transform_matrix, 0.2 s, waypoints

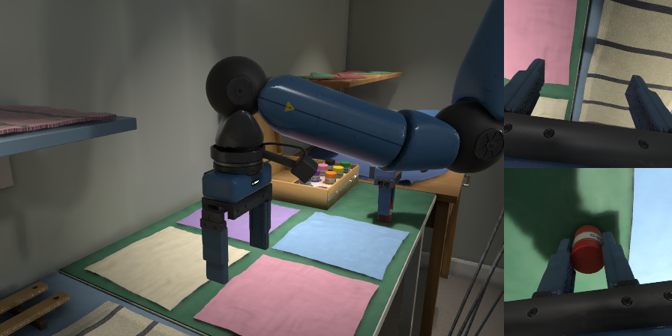R 350 -126 37, 0 0 -100, 0 100 0, 33. L 412 485 166, 0 0 -100, 0 100 0, 94. Base. Camera 146 886 426, 50 -82 -27, -85 -52 -1
right matrix: -1.000 -0.002 -0.003 0.350 -0.002 1.000 -0.004 -0.126 0.003 -0.004 -1.000 0.037; gripper: 0.033
left matrix: -1.000 0.000 0.000 0.412 0.000 1.000 0.000 0.485 0.000 0.000 -1.000 0.166; gripper: 0.094
base: 0.000 0.000 0.000

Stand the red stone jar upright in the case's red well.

right matrix: -1.000 -0.002 -0.003 0.351 -0.002 1.000 -0.004 -0.126 0.003 -0.004 -1.000 0.037; gripper: 0.030
